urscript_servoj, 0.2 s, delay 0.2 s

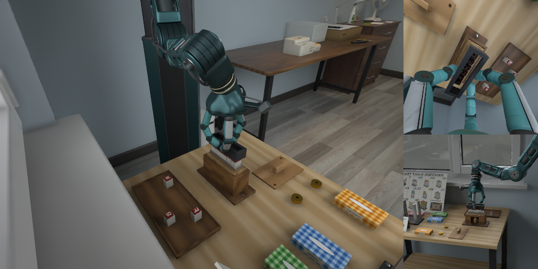R joints -25 26 75 36 -108 83, 453 232 135, 7 -5 -100, 65 -75 8, 30, tips 0 -38 153, 14 8 147, -14 8 147. Torso joints 747. Base. Camera 943 224 470, -85 -8 -53, -8 100 -2
servoj([-0.4377, 0.4594, 1.3173, 0.6337, -1.8844, 1.4527])
rq_move(204)
set_thumb([0.000, -0.038, 0.153])
set_index([0.014, 0.008, 0.147])
set_middle([-0.014, 0.008, 0.147])
set_torso([0.747])
set_base([0.000, 0.000, 0.0000])

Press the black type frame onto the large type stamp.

servoj([-0.4778, 0.4103, 1.3432, 0.5520, -1.8140, 1.4353])
rq_move(230)
set_thumb([0.000, -0.003, 0.137])
set_index([0.014, -0.007, 0.143])
set_middle([-0.013, -0.007, 0.143])
set_base([0.000, 0.000, 0.0001])
